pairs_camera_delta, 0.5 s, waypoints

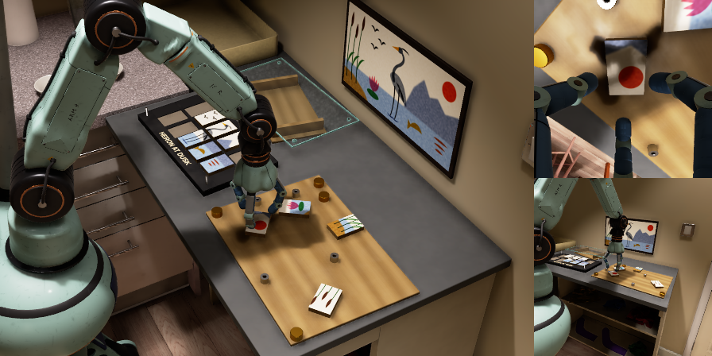R -25 73 1637, -2 76 65, 73 45 -51, 56, tips 0 -36 147, 31 19 146, -31 18 146. Base. Camera 1171, 0 -77 -64

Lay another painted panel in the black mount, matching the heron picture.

position x=+2 y=+9 z=+4 rotation rx=-0.6 ry=-0.4 rz=-1.0 thumb thumb_x=+0 thumb_y=+0 thumb_z=+0 index index_x=+0 index_y=+0 index_z=+0 middle middle_x=+0 middle_y=+0 middle_z=+0
